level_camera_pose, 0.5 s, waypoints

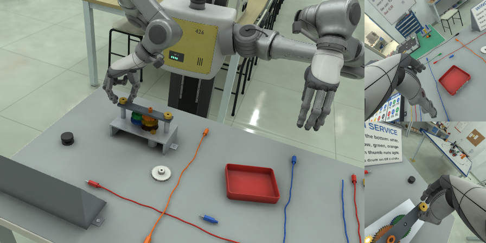R -126 522 767, 1 100 -1, -100 1 -3, 28, tips 15 29 134, 26 72 135, 7 73 136, -11 43 71. L 349 402 614, 0 100 0, 27 0 96, 104, tips 9 10 133, 25 -112 135, 6 -113 135, -11 -113 131. Camera 648, 7 61 79, 99 -11 0
R469631442501600499400501497028t500500500i500500500m500500500r500500500 L587601403500600500527500596104t500500500i500500500m500500500r500500500

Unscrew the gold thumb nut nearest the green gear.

R469631442500600501433499574027t500499500r500501500
